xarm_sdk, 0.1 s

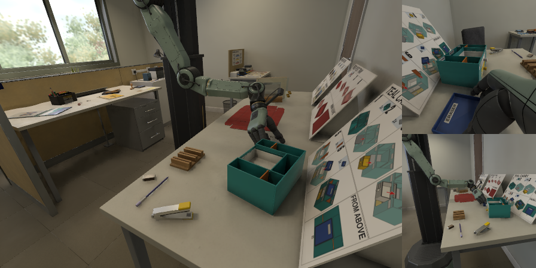R 158 636 801, 12 60 -79, 98 -20 0, 79, tips 20 -11 148, 20 122 150, 8 52 90, -13 48 80. Base. Camera 820 756 1154, -75 -52 -41, -55 84 -7
arm.set_servo_cartesian([157.7, 636.1, 801.2, 179.9, -37.8, 78.5])
arm.set_gripper_position(582)
arm.move_thumb(19.7, -10.9, 148.1)
arm.move_index(20.1, 121.5, 149.6)
arm.move_middle(7.6, 52.5, 89.9)
arm.move_ring(-13.4, 48.3, 79.6)
base.move(0.0, 0.0, 0.0)

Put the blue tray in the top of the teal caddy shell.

arm.set_servo_cartesian([157.7, 636.1, 801.2, 180.0, -37.7, 78.5])
arm.set_gripper_position(521)
arm.move_thumb(19.7, -4.4, 148.6)
arm.move_index(20.1, 115.0, 149.7)
arm.move_middle(7.6, 52.7, 89.6)
arm.move_ring(-13.4, 48.3, 79.7)
